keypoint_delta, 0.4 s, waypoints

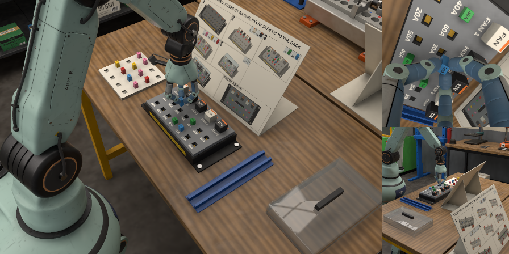R -28 766 781, 0 100 1, 82 -1 58, 11, tips 0 -15 146, 12 7 146, -11 6 146. Base. Camera 861, 0 76 66, 100 0 0

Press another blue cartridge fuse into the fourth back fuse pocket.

R515513469509501505490501492t500507496i491495495m509495495
